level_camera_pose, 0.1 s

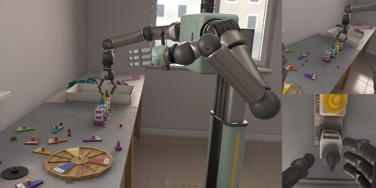R -207 440 1888, -1 100 1, -100 -1 -8, 43, tips 0 -31 145, 23 29 146, 0 30 146, -23 29 147. L 33 123 1158, -50 16 85, 86 -4 51, 126, tips 0 76 145, 23 -74 147, 0 -74 147, -23 -74 147. Base. Camera 585, 1 23 97, 100 -4 0
R448610722499600501400499492043t500500500i500500500m500500500r500500500 L508531539450516585586496551126t500500500i500500500m500500500r500500500 B500500500

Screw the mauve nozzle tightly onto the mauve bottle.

R448601721499600500401499484044t500501500m500501500r500501500
